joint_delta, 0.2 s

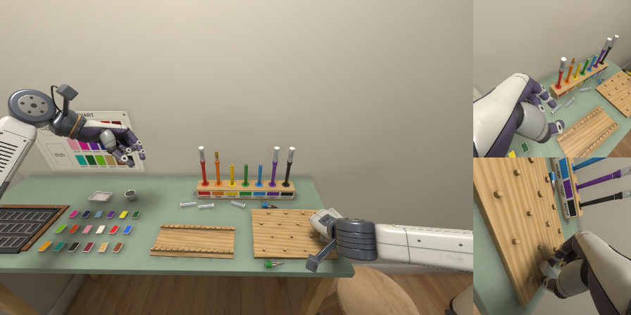R joints 87 59 -111 125 25 -68 52, 519 -268 27, 20 -44 -87, 91 41 1, 9, tips 15 30 125, 15 63 125, 6 44 74, -10 40 66, -21 39 59. L joints 61 50 -26 83 94 -89 21, 585 280 262, -26 -57 -78, -95 31 8, 13, tips 15 -27 124, 15 -66 126, 6 -43 74, -10 -40 66, -21 -39 60. Torso joints 627. Base. Camera 139 1 559, 84 1 -55, 1 -100 0

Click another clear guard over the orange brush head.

R499500500499500501500494t500505500i500495500m500500500r500500500l499500499 L500499500499500500500501t500501500i500500500m500500500r500500500l500500500 B500500500
